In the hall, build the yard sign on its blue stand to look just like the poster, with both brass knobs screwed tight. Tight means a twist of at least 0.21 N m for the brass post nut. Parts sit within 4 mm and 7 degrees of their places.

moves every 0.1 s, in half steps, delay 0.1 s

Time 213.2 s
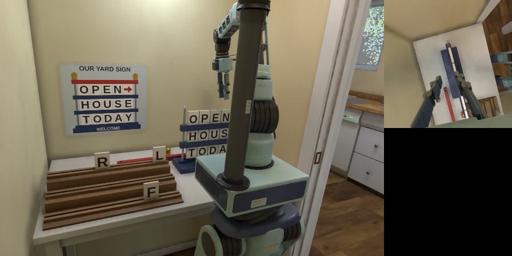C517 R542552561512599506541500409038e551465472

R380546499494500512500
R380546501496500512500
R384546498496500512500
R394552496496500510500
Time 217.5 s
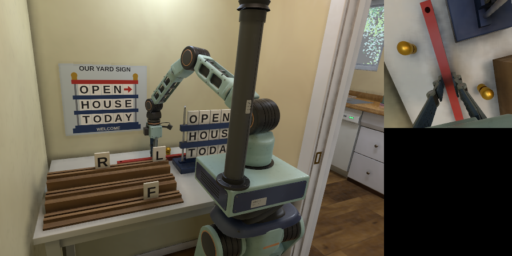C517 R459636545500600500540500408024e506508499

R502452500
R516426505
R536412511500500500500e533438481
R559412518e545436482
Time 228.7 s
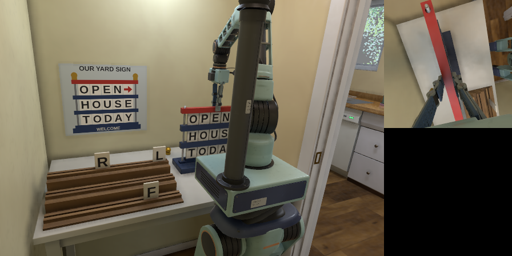C517 R536564549500600501540501408024e553463469

hold
hold
hold
R500500500500500500514
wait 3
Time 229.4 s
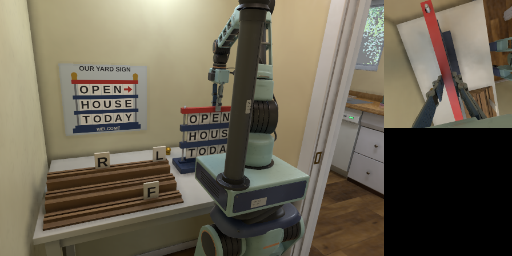C517 R536564549500600501540501408031e553463469

hold
hold
R500480500
R498458500
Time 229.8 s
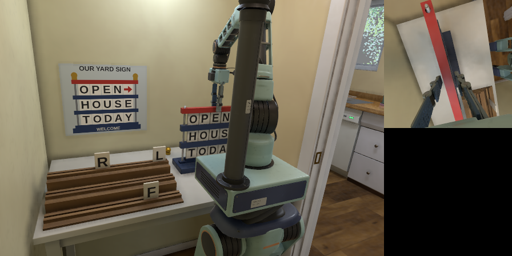C517 R536564549500600501540501408038e553463469

R488432508
R477424519498492500512
R455464536498464500500
R436514550498436500500
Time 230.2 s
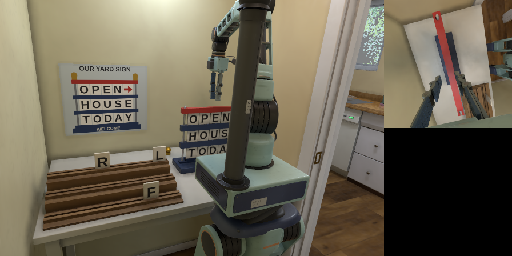C517 R533550552500600501545501411045e553462467

R422548559498426498500
R416558563500426500500
R416560561500430500500
R418564559500432500500
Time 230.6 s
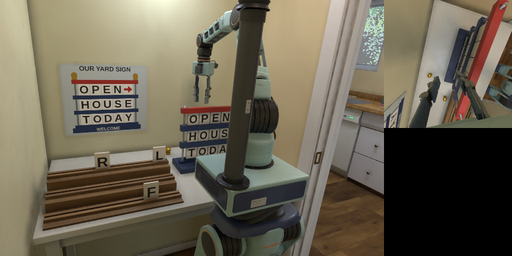C517 R516560565501600499585499447050e549471483

R424572547502444502500
R435576532502462502500
R447578516502480502500
R452580506
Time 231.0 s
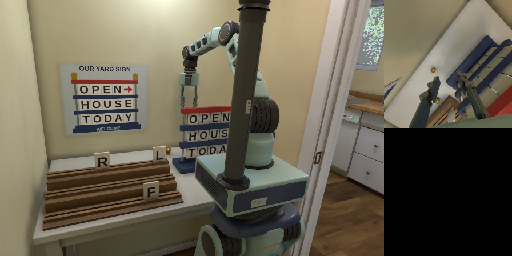C517 R499577574501600499598499482050e540487500

R458584502
R460584500
R460582498
R460580498
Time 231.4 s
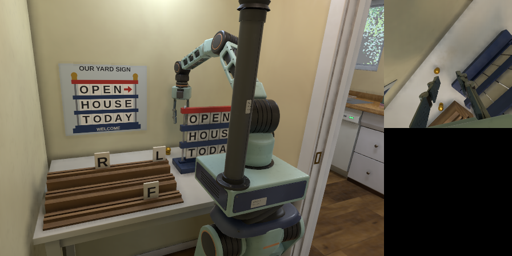C517 R491594574501600499598499482050e535494504

R460580500
R460584500
R460582498
R462576497
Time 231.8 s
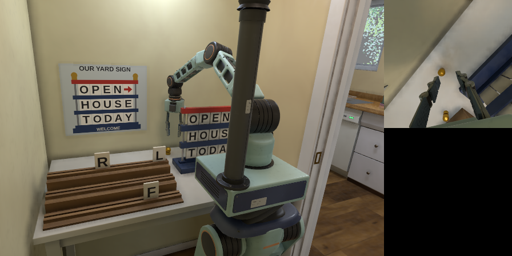C517 R482612573501600499598499482050e529504508

R470560499
R480542499
R490520498
hold
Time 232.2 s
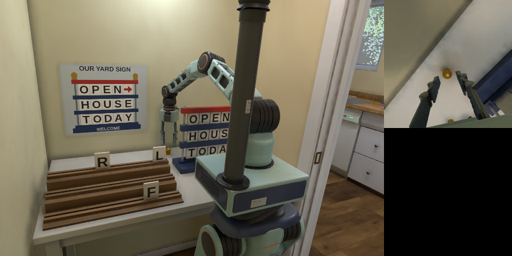C517 R476624573501600499598499482050e523514511

hold
hold
hold
R500520502
R500540502
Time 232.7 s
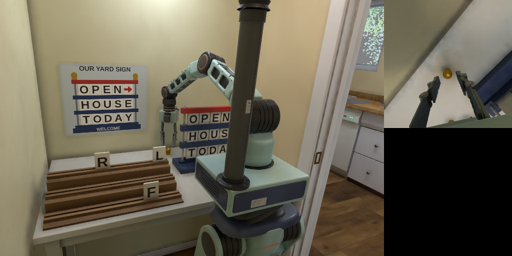C517 R476624573500600500598500482050e523515511

R500546502500498500500
R498538502
R498524500
R500512500
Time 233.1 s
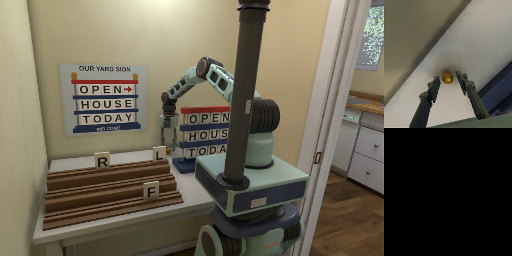C517 R476633573500600499598500483050e522520513

hold
hold
R500500500502500500460
R500502500502500500460
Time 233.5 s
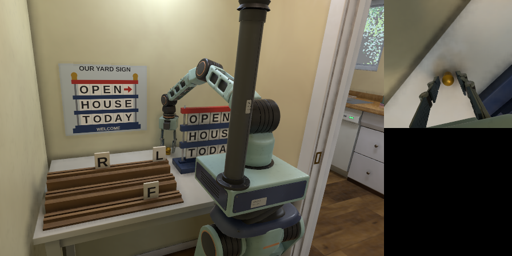C517 R476634573500600500598500483050e522520513

R500500500500500500460
R500500500500500500460
R500500500500500500469
hold
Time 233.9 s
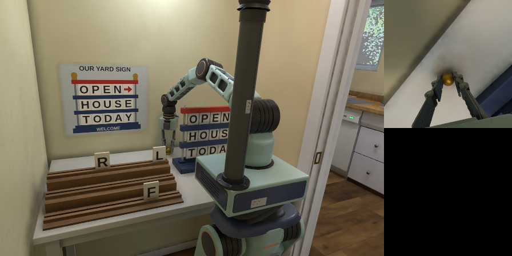C517 R476634573500600500598500483030e522520513

hold
hold
R502474500
R508448500
R532424497500502500500
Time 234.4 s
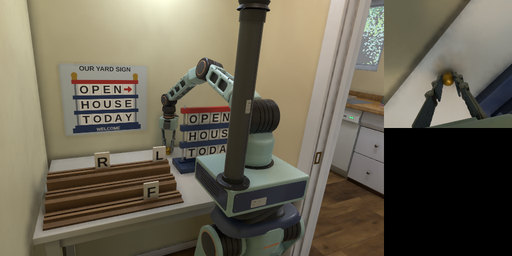C517 R476632573500600500598500483030e522518512

R558412494498504500500
R574404493498506500500
R580404491498506500500
R580404491498506500500
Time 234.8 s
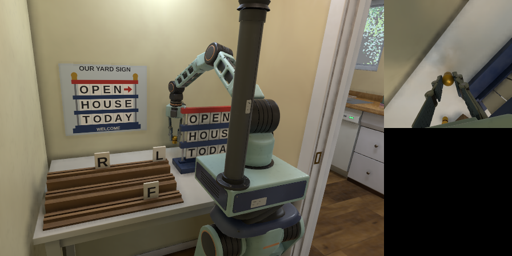C517 R487614572500600501598500480030e531502508

R584404493498506500500
R584404491498506500500
R582404491498506500500
R582404491498504498500
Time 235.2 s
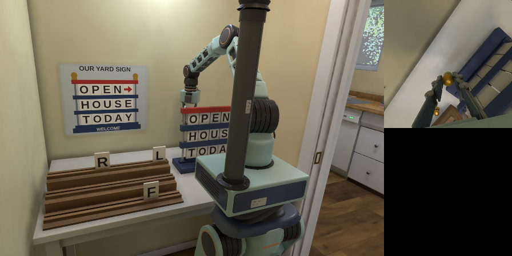C517 R507590570499600501597501475030e547483497

R582406493498504498500
R584404493498506498500
R582404491498506500500
R582404493498506500500
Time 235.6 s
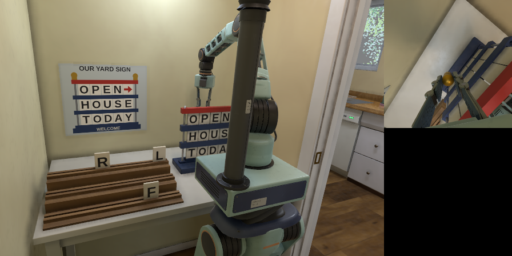C517 R525569569500600501596501471030e555474488

R580410493498506500500
R584424491498506498500
R588440489
R590466487500502500500
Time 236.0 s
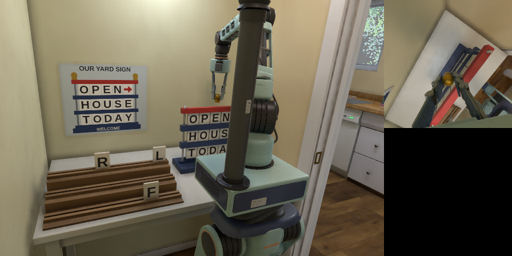C517 R541552567500600500595501468030e560470482

R593490484
R595506484
R589512485
R570512487
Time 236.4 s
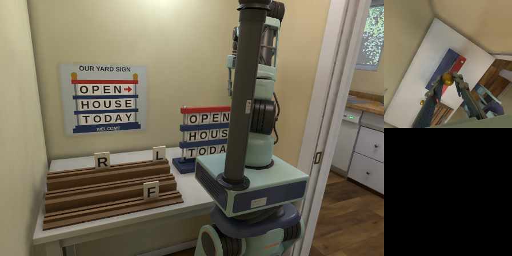C517 R562548564499600501594501467030e566468477

R548506490
R524504495
hold
R500500500
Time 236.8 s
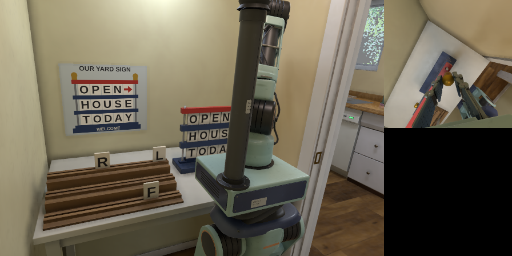C517 R573550562499600501594501467030e569467475

hold
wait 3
R500500502
R502502506
R504504510
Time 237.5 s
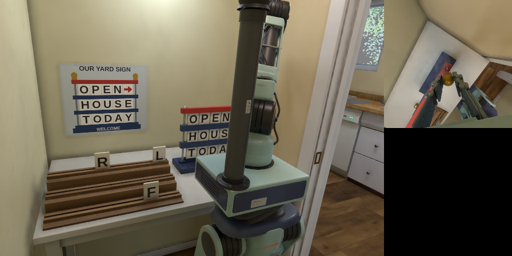C517 R573550562500600500594501467030e569467475

R504504510
R504504510
R504504510
R504504510
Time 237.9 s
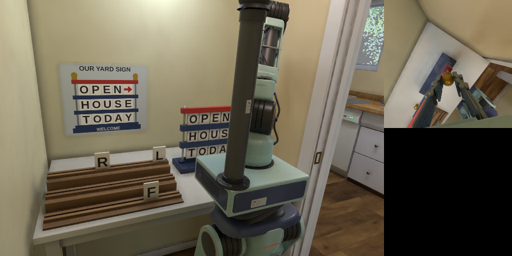C517 R574551565500600500594500467030e570469478

R502504508
R500506504
R500510500
R500512500
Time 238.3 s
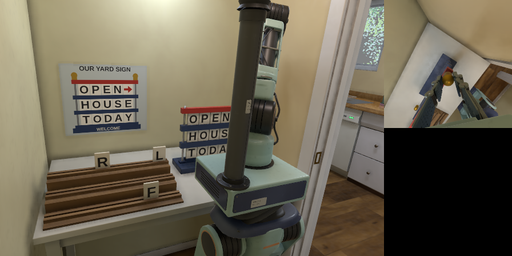C517 R574553566500600500594500467030e570470479

R500510500
R500510500
R500512500
R500512500
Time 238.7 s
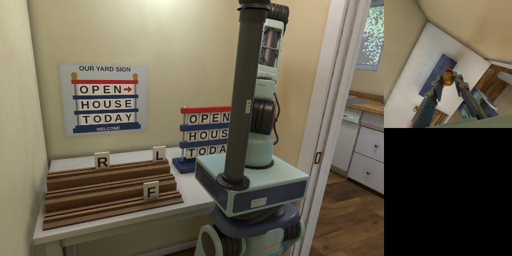C517 R575555566500600500594500467030e571470480

R500500500
hold
hold
hold
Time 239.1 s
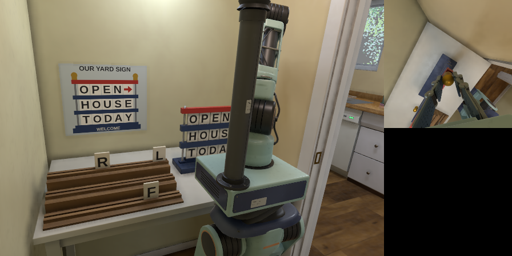C517 R575555566500600500594500467030e571470480

hold
hold
R500500500500544500500
R500500500500588500500
R500500500500602500500
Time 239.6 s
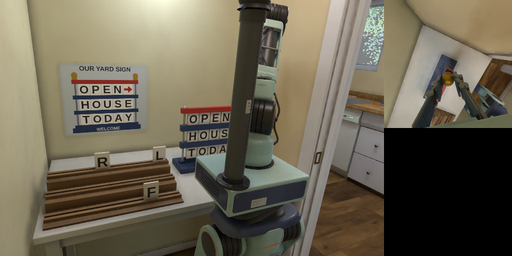C517 R575555566500600500584500446030e570470480

R500500500500602500500
R500500500500602500500
R500500500500602500500
R500500500500604500500
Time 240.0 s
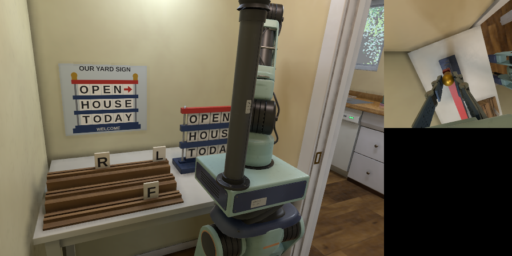C517 R575555566500600500522500402030e566470480

R500500500500602498500
R500500500500602498500
R500500500500602500500
R500500500502604500500
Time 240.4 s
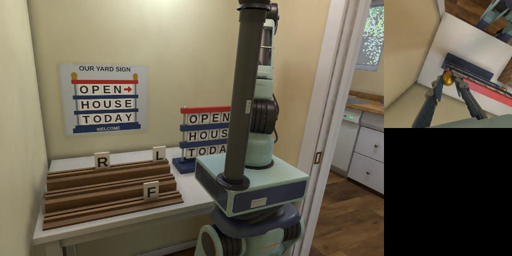C517 R575555566500600500446500416030e563469481

R500500500502602498500
R500500500500602498500
R500500500500602498500
R500500500502604498500
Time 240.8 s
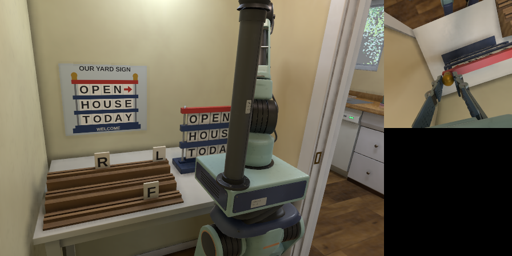C517 R574555566500600500403500478030e559470481

R502500500502604498500
R502500500500604498500
R502500500500602498500
R502500500500602498500
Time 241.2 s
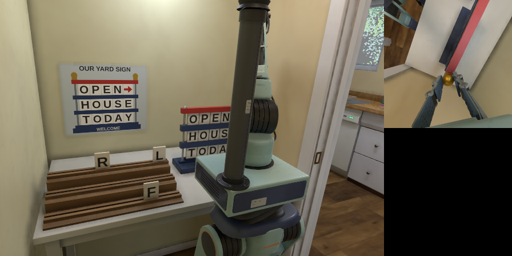C517 R574555566500600500421500561030e554470482

R502500500500604498500
R502500500500604498500
R502500500500604498500
R502500500500604498500
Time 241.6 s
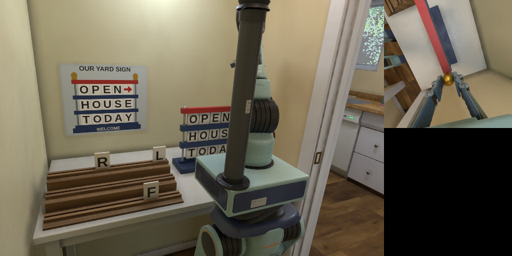C517 R574556566500600500488500599030e550471483

R502500500500602498500
R502500500500602498500
R502500498500602498500
R502500498502604498500
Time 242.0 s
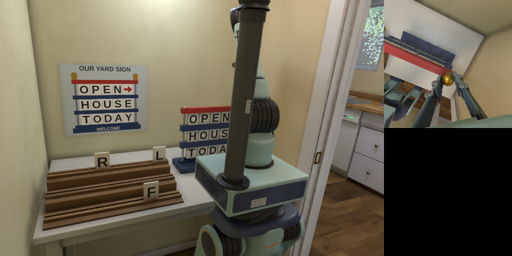C517 R574556566500600500553500585030e547472484

R502500498502604498500
R502500498502602498500
R502500498500596500512
R502500498500560500500
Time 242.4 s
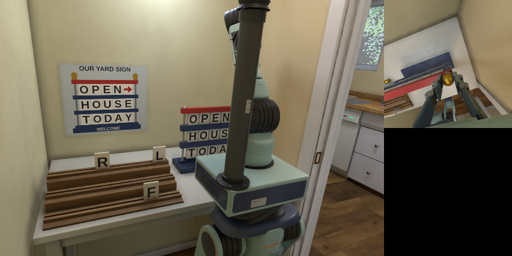C517 R574556566499600500599501513031e542474486

R502500498500520498500
hold
hold
hold
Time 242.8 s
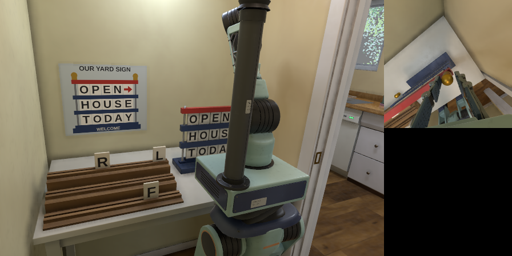C517 R575556566500600500600500504042e541474486

hold
R498500500500456500500
R498500500500412502500
R502500500500396502500
R502500502500396500500
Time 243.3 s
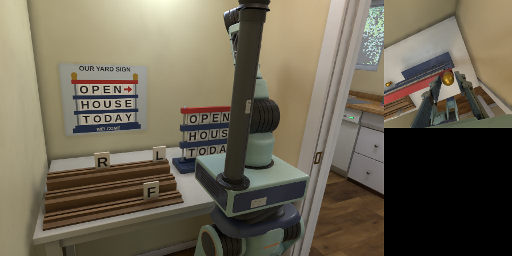C517 R574556566499600500589501545042e545473485

R500500502500398500500
R498500500500396500500
R500500498500396500500
R500500498498398500500
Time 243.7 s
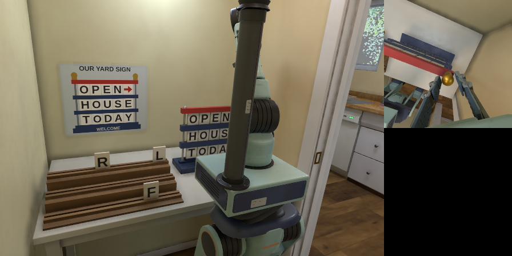C517 R575556566500600500539500592042e548471484

R500500500498396500500
R500500502500398502500
R500500500500398502500
R500500500500396500500
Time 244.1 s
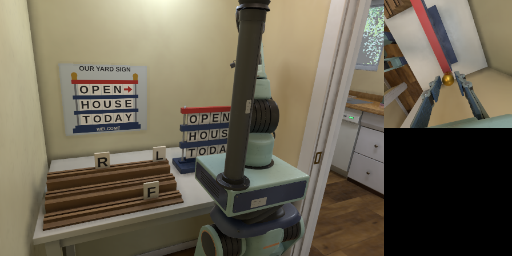C517 R575556566500600500455500589042e553470482

R500500500500396500500
R500500500498398500500
R500500500498398500500
R500500500500398500500
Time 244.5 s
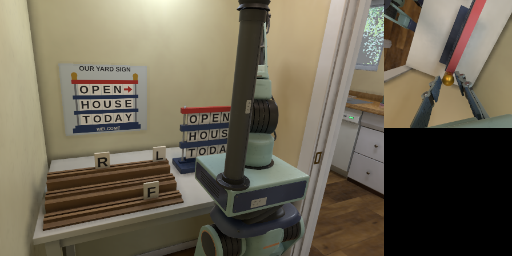C517 R575556566501600500408501540042e556470482

R500500500500398502500
R500500500500398502500
R500500502500396500500
R500500500500398500500
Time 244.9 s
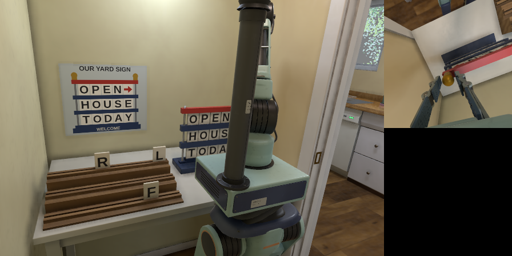C517 R575556566500600501411500454042e561469481

R500500500498396500500
R500500500498396500500
R500500500500396500500
R500500500500398500500
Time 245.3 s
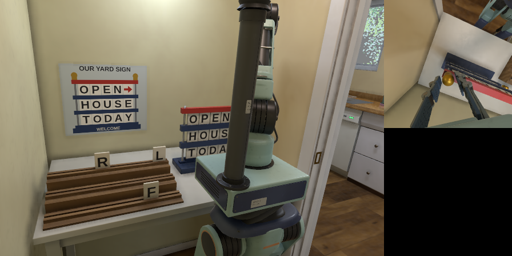C517 R575556566500600500461500408042e563470481

R500500500500398500500
R500500500500398502500
R500500500500398502500
R500500500500398500500
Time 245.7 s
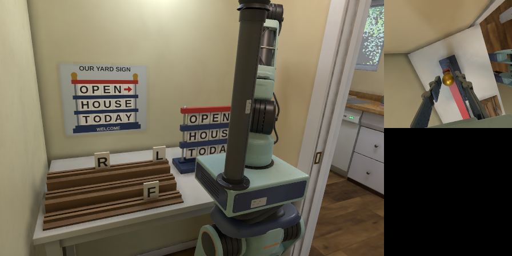C517 R575556566500600500547501412042e568470480

R500500500500398500500
R500500500500406500500
R500500500500440500500
hold
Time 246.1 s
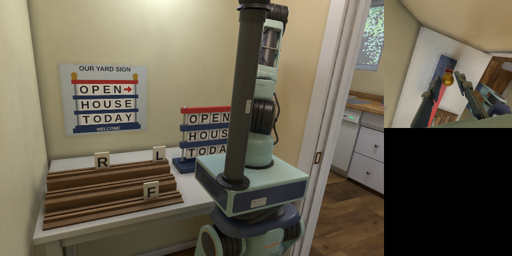C517 R575556566500600500593500464042e571470480

hold
R500500500500500500460
R500500500500500500460
R500500500500502500460
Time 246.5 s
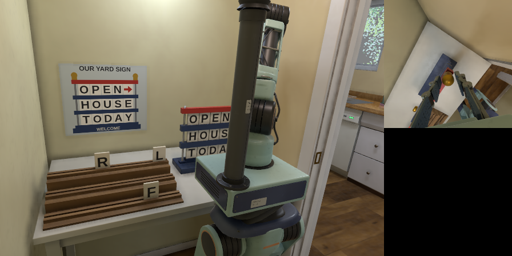C517 R574556566500600500595500468040e571470480

hold
hold
hold
R500500500500544500500
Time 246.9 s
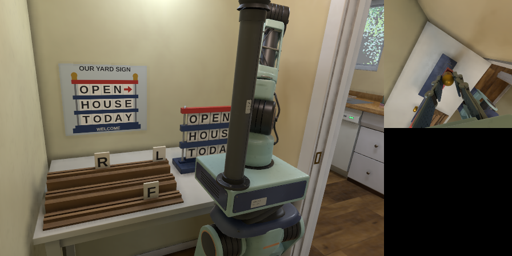C517 R574556566500600500594500467030e571470480

R500500500500586500500
R500500500500600500500
R500500500500602500500
R500500500500602500500
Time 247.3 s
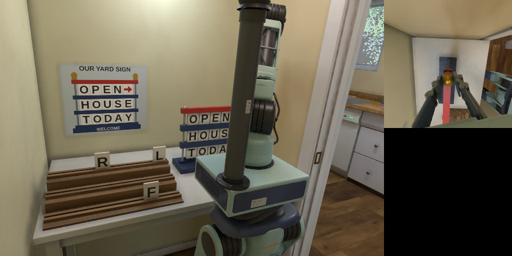C517 R575556566499600500558501419030e568470480

R500500500500604498500
R500500500500604498500
R500500500500604500500
R500500500500604500500
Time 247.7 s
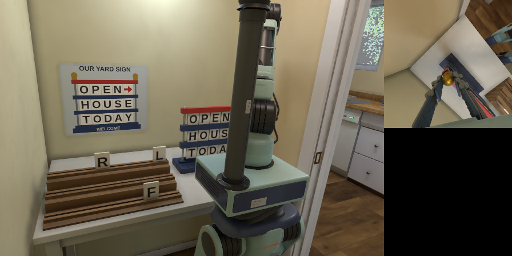C517 R574556566500600500483500402030e565469480

R500500500500600498500
R500500500500602498500
R500500500502604500500
R502500500502604500500
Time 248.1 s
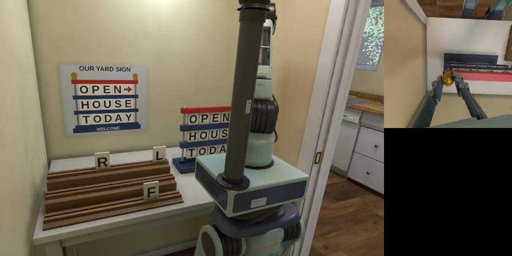C517 R574556566500600500413500450030e560470481

R500500500500604498500
R500500500500602498500
R500500500500604498500
R502500500500604498500
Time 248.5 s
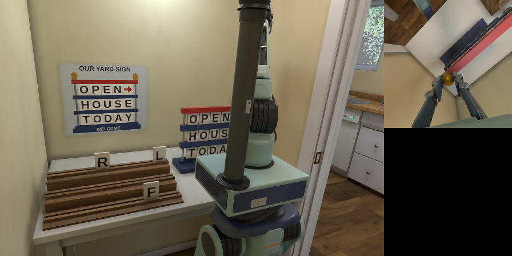C517 R574556566500600500404500527030e557470482

R502500500500602498500
R502500500500602498500
R502500500500602498500
R502500500500604498500
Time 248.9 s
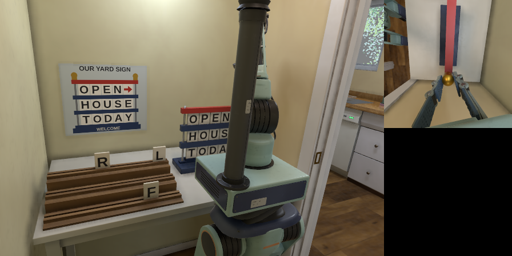C517 R574556566499600500442500581030e554470482

R502500500500604498500
R502500500500604498500
R502500500500604498500
R502500500500602498500
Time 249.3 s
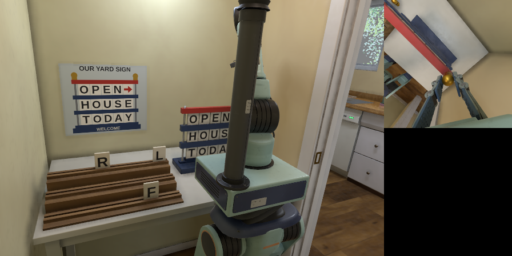C517 R574556566500600500517500599030e550471483

R502500500500604500500
R502500500500604500500
R502500500500604498500
R502500498500602498500
